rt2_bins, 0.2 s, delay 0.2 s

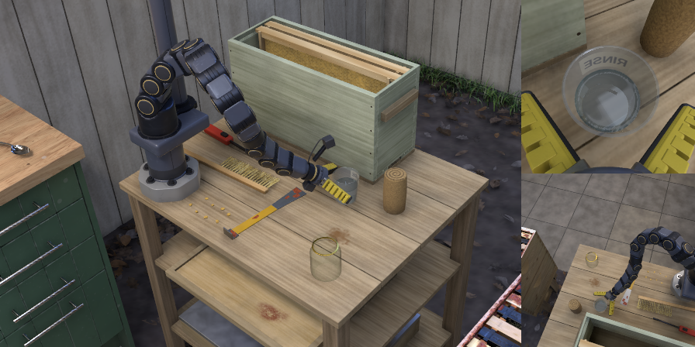R 405 235 47, 48 67 -57, 81 -58 1, 88. Camera 1282 -848 1178, -58 54 -61, 72 69 -8

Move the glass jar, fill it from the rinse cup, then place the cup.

0 128 129 127 128 128 128 0
